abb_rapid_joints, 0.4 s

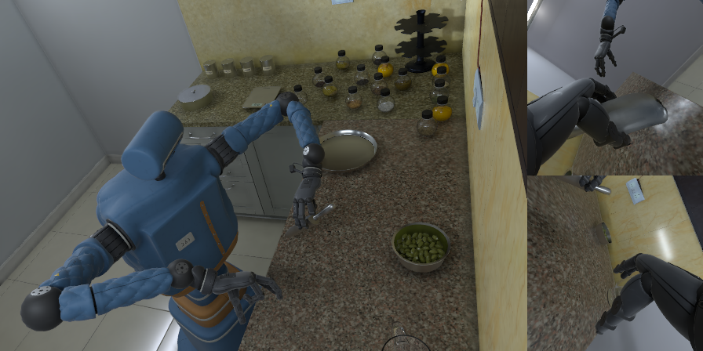R joints 137 44 -125 126 -138 35 -136, 556 -109 1011, 58 -5 -81, 42 87 24, 96, tips 17 -10 123, 29 104 124, 6 104 125, -13 40 66. L joints -44 99 47 125 137 -29 -66, 459 226 965, 30 -35 -89, -22 88 -42, 59, tips 17 -6 124, 27 -83 125, 6 -80 124, -14 -43 57. Torso joints 269. Camera 1104 -411 1900, -61 49 -62, 74 63 -23
T_ROB_R: MoveAbsJ [136.7,43.7,-125.0,126.0,-138.1,34.5,-135.5], vmax, fine, tool0;
T_ROB_R: g_MoveTo 96.0;
T_ROB_R: Set_thumb [16.5,-10.4,122.6];
T_ROB_R: Set_index [28.8,103.7,124.3];
T_ROB_R: Set_middle [5.6,104.2,124.9];
T_ROB_R: Set_ring [-13.1,40.0,66.3];
T_ROB_L: MoveAbsJ [-43.7,99.5,47.4,124.9,137.2,-29.0,-65.7], vmax, fine, tool0;
T_ROB_L: g_MoveTo 59.4;
T_ROB_L: Set_thumb [16.9,-5.6,124.2];
T_ROB_L: Set_index [26.9,-83.4,124.9];
T_ROB_L: Set_middle [5.6,-79.7,124.3];
T_ROB_L: Set_ring [-13.5,-42.6,56.6];
Set_torso [268.5];

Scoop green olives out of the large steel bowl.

T_ROB_R: Set_thumb [16.6,-10.5,122.9];
T_ROB_R: Set_index [28.5,103.6,124.3];
T_ROB_R: Set_middle [5.6,104.4,124.9];
T_ROB_R: Set_ring [-13.6,40.0,66.7];
T_ROB_L: MoveAbsJ [-42.1,85.2,45.1,133.0,123.0,-19.3,-65.5], vmax, fine, tool0;
T_ROB_L: g_MoveTo 44.4;
T_ROB_L: Set_thumb [19.7,-38.5,120.9];
T_ROB_L: Set_index [24.9,-62.1,122.0];
T_ROB_L: Set_middle [5.6,-62.3,119.4];
T_ROB_L: Set_ring [-13.4,-42.5,56.6];
